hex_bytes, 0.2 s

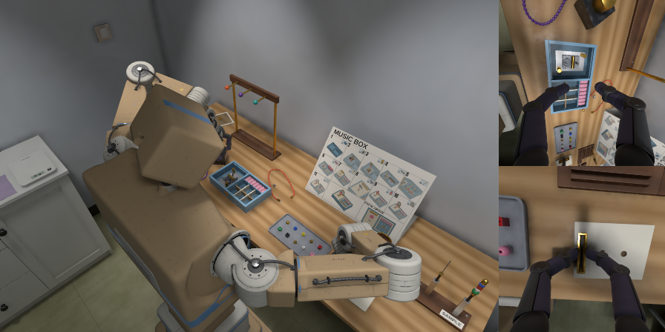R 282 1047 551, 15 98 16, 72 0 -69, 9, tips 0 -13 146, 0 12 146. L -136 878 1017, 22 95 24, 61 -32 72, 40, tips 0 29 146, 0 -28 146. Base. Camera 1069, -3 69 73, 100 4 0

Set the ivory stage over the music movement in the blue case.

8088037DA800800800FFF80088D79C800744761800800800800800800AFE800800800800800800800800800
